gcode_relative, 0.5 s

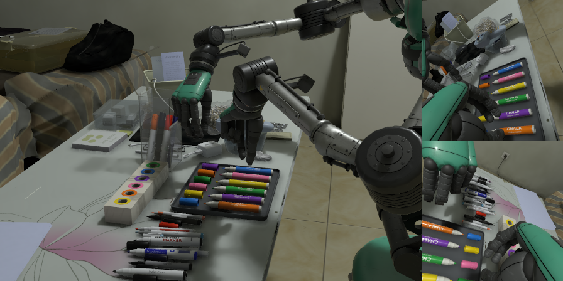R 606 -74 593, -12 3 -99, 39 92 -2, 15, tips 15 32 125, 24 62 126, 6 62 126, -10 40 66, -22 39 60. L 486 54 589, -1 1 -100, -31 95 1, 16, tips 15 -31 125, 23 -62 125, 6 -62 125, -9 -40 66, -21 -39 60. Base. Camera 415 1120 1016, 13 -93 -35, -99 -14 0

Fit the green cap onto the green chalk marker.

T1 G91 G1 X1.3 Y-11.6 Z-53.1 A0.9 B0.8 C12.6 S14.8
T2 G91 G1 X-6.0 Y-64.5 Z-44.8 A-0.1 B0.2 C-17.9 S16.0
